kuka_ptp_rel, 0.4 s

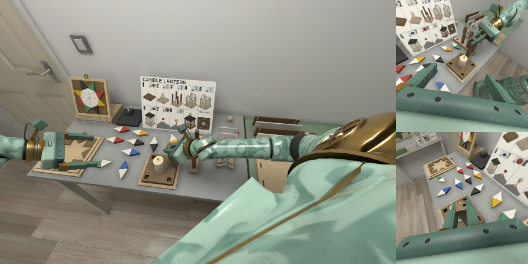R joints 15 46 -49 105 11 -33 -126, 474 -193 982, 77 35 -53, 42 -91 1, 18. L joints 62 12 -53 38 -103 94 -119, 557 44 1084, -14 -81 -58, -98 17 -1, 110. Torso joints 509. Base. Head -38 49. Camera 84 -48 1544, 52 -40 -76, -61 -79 0

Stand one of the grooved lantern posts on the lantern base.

R: PTP_REL {A1 7.85, A2 4.76, A3 -12.49, A4 1.43, A5 5.50, A6 9.65, A7 -9.18}
R: GRIP(0.0)
L: PTP_REL {A1 -0.02, A2 0.03, A3 0.01, A4 0.06, A5 0.00, A6 -0.01, A7 0.03}
